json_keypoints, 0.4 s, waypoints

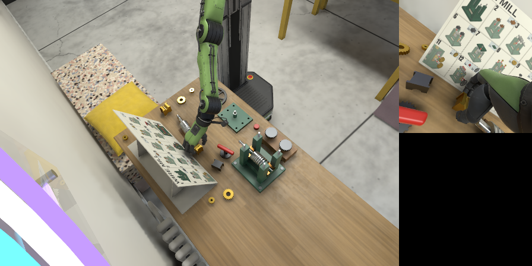R 428 -666 38, -1 0 -100, 3 -100 0, 44, tips 15 17 125, 21 76 126, 4 76 126, -12 77 122. Base. Camera 913 -900 1071, -45 24 -86, 63 77 -11
{"arm": {"points": [429.0, -666.0, 157.8, 427.2, -634.6, 37.7, 429.1, -698.3, 37.9], "thumb": [15.5, 17.3, 124.5], "index": [20.7, 75.8, 125.5], "middle": [4.2, 76.2, 125.7], "ring": [-12.4, 76.9, 122.0]}, "base": [0.0, 0.0, 0.000]}

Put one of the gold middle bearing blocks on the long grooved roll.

{"arm": {"points": [428.6, -666.2, 156.0, 426.7, -634.8, 35.9, 428.8, -698.3, 36.1], "thumb": [15.4, 17.0, 124.2], "index": [20.7, 75.2, 125.5], "middle": [4.2, 76.4, 125.0], "ring": [-12.5, 77.1, 122.0]}}
